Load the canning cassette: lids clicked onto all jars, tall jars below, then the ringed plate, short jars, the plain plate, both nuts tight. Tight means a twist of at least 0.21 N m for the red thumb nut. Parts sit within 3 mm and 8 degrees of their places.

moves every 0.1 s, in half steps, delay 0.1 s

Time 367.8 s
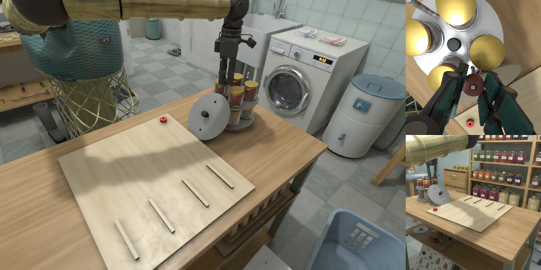C541 R524592435500600500486500401026e412527394

hold
hold
hold
R500494500
R500490500
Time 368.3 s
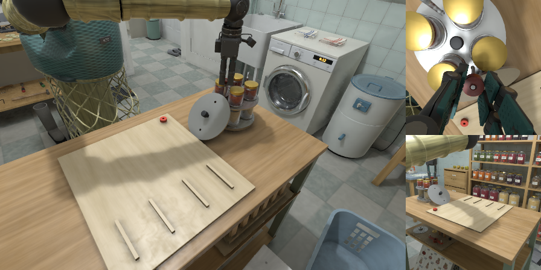C541 R525591435500600500488500401026e412527394

R500488503
hold
R500498500
hold
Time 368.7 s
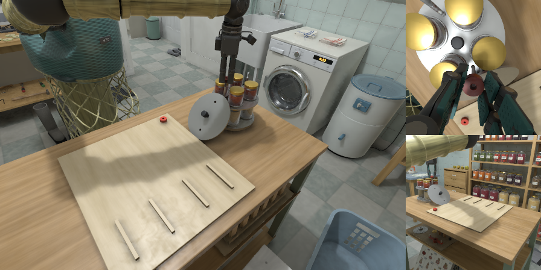C541 R525590435500600500488500401026e412526394

hold
R500486500
R499472502
R490462499500504500500
R475464495500510500500
